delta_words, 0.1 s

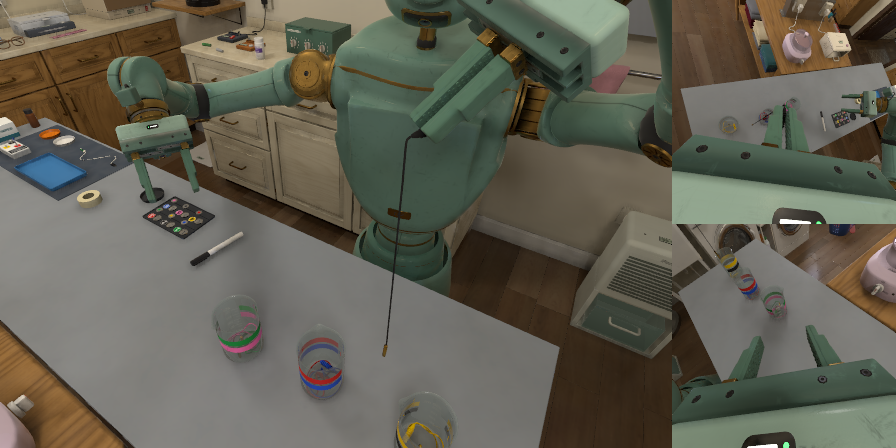R -276 375 528, 35 64 -69, -89 0 -45, 60. L 79 135 287, -69 70 -18, -46 -23 86, 7. Camera 593, 0 65 76, 100 0 0

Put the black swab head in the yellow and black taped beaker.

R right 0 L right 24 near 29 tipaway 1 ccw 4 tipleft 1 close 7
